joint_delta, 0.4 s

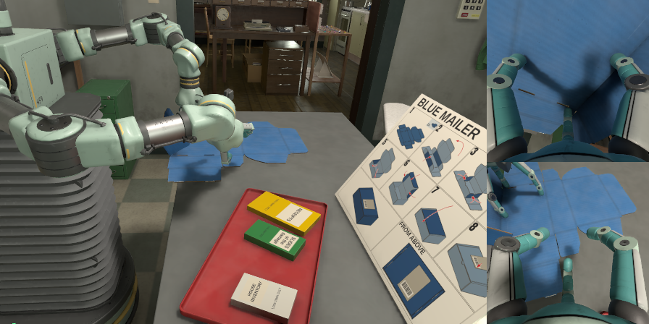R joints 83 44 -77 69 -72 75 -143, 634 -176 925, 19 80 -57, 78 -48 -41, 66, tips 0 -41 147, 36 21 147, -35 20 147. L joints 103 18 -105 91 -107 94 -79, 518 55 856, 1 0 -100, -51 -86 0, 137, tips 0 77 147, 66 -38 147, -67 -39 147. Torso joints 247. Base. Camera 583 -1014 1308, 9 88 -47, 100 -8 4

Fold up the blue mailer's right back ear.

R482485509453511498469501t500500500i500500500m500500500 L505523493613397448637498t500499500i500500500m500501500 B500500500
